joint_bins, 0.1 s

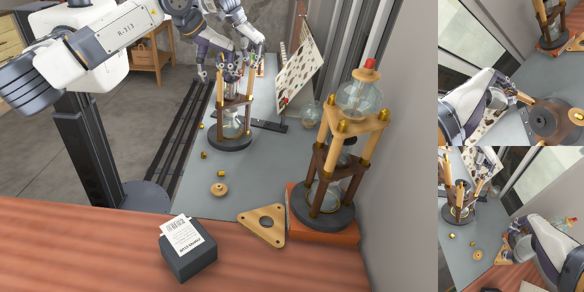R joints 107 63 -81 100 99 -75 5, 548 -270 425, 1 1 -100, 82 57 1, 45, tips 15 17 124, 24 77 126, 7 76 126, -10 40 66, -22 39 59. L joints 97 27 -83 90 68 -76 50, 631 45 347, 0 1 -100, -97 26 0, 5, tips 15 -37 125, 24 -58 126, 6 -57 125, -10 -40 66, -21 -39 60. Torso joints 721. Base. Camera 648 -932 710, -11 78 -61, 99 14 0

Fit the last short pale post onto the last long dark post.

128 128 128 128 128 128 128 118 128 128 128 128 128 128 128 128 128 128 128 128 128 128 128 128 129 128 130 128 128 129 14 128 128 128 128 128 128 128 128 128 128 128 128 128 128 128 128 128 128 128
